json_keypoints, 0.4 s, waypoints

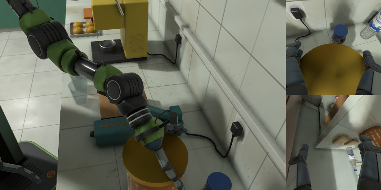R 588 -190 945, 64 1 -77, 9 99 9, 126, tips 0 -75 146, 12 74 147, -12 74 147. L 908 121 1019, 65 31 -70, 43 -90 0, 126, tips 0 86 139, 12 -84 140, -12 -85 140. Camera 1046 -285 1580, -41 64 -65, 84 55 1
{"right": {"points": [511.0, -191.8, 1037.0, 580.8, -262.7, 937.8, 594.2, -117.8, 951.3], "thumb": [0.0, -74.8, 145.6], "index": [11.5, 73.6, 146.7], "middle": [-11.5, 73.6, 146.7]}, "left": {"points": [830.1, 83.6, 1102.4, 939.1, 54.6, 1018.6, 876.6, 186.6, 1018.9], "thumb": [0.0, 85.7, 139.3], "index": [11.5, -84.5, 140.0], "middle": [-11.5, -85.1, 139.7]}}

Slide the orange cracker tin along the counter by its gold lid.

{"right": {"points": [511.2, -192.2, 1036.7, 581.0, -263.1, 937.4, 594.5, -118.2, 951.1]}, "left": {"points": [759.8, 49.7, 1104.2, 865.5, 18.9, 1016.9, 803.2, 151.1, 1017.1], "thumb": [0.0, 85.5, 139.0], "index": [11.5, -84.7, 139.9], "middle": [-11.5, -84.7, 139.9]}}
